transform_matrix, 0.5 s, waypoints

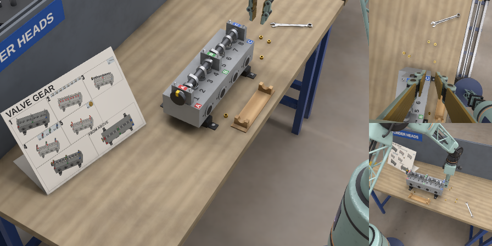R 669 -428 220, 0 0 -100, -100 -3 0, 30. Camera 59 1106 1438, 35 -58 -74, -86 -51 0
matrix: 0.034 -0.999 -0.002 0.669 -0.999 -0.034 0.004 -0.428 -0.005 0.002 -1.000 0.220; gripper: 0.030

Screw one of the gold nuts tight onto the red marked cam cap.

matrix: 0.401 -0.916 0.002 0.663 -0.916 -0.401 0.001 -0.437 0.000 -0.002 -1.000 0.207
